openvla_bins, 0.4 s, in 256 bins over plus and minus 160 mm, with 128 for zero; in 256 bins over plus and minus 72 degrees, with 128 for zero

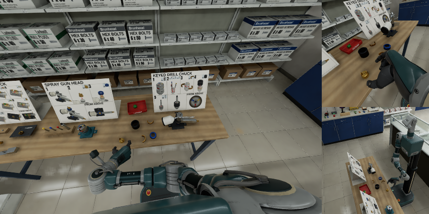R -231 228 644, -35 -9 93, 88 -37 29, 46, tips 15 5 124, 15 88 125, 6 43 74, -10 40 66, -21 39 60. Base. Head -8 52. Camera 710, 0 -62 -79

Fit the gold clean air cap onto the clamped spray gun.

128 129 131 128 128 128 122 128 128 128 128 128 128 128 128 128 128 128 128 128 128 128 128 128 128 128 128
